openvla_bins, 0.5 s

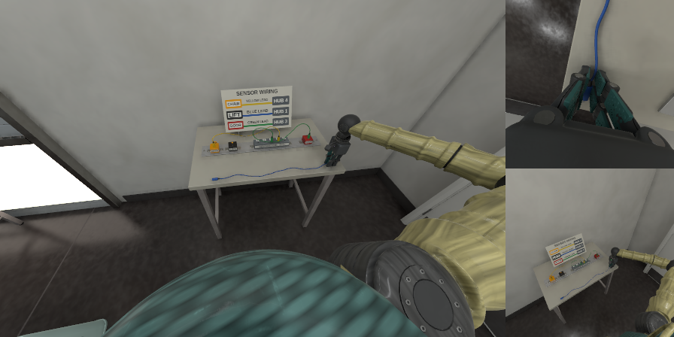R 415 -34 896, 1 67 74, -16 -73 66, 12. Base. Camera 669, -1 -67 -74

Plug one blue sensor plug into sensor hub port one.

102 84 102 147 145 180 0 128 128 128
